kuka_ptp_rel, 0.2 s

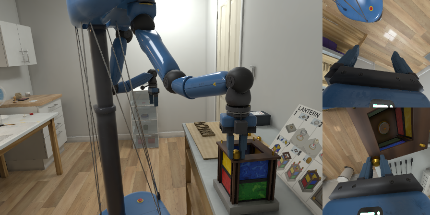R joints 81 41 61 0 -102 35, 175 -793 207, 0 0 -100, 90 -44 0, 24. L joints 9 -25 134 0 -109 -9, 271 244 148, 0 0 -100, 0 100 0, 94. Torso joints 833. Base. Camera -248 -1283 512, 34 91 -24, 93 -36 -5

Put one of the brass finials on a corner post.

R: PTP_REL {A1 -0.06, A2 -0.08, A3 0.15, A4 0.04, A5 -0.04, A6 23.50}
R: GRIP(0.0)
